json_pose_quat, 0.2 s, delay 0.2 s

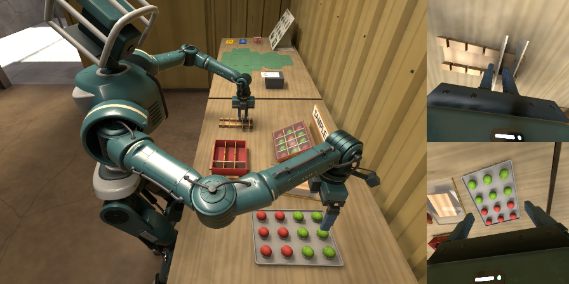R 552 -398 187, -1 0 -100, -26 -97 0, 110. L 521 286 40, 1 -1 -100, 97 -25 1, 20. Base. Camera 224 -758 746, 10 78 -62, 99 -16 -4
{"right": {"position": [0.552, -0.398, 0.187], "rotation": [0.002, 0.992, -0.129, -0.005], "gripper": 0.110}, "left": {"position": [0.521, 0.286, 0.040], "rotation": [0.004, 0.792, 0.611, 0.000], "gripper": 0.020}, "base": [0.000, 0.000, 0.000]}

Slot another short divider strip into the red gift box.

{"right": {"position": [0.551, -0.398, 0.187]}, "left": {"position": [0.521, 0.287, 0.038], "gripper": 0.000}}
